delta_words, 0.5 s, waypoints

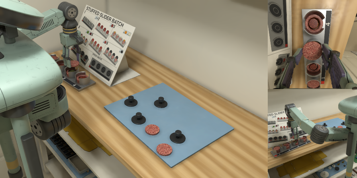R -278 665 1268, 0 100 -1, -70 0 -71, 54. Base. Camera 757, 1 54 84, 100 -2 0

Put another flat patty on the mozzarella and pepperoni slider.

R left 71 down 11 away 61 tipaway 1 cw 1 close 1 B500500500
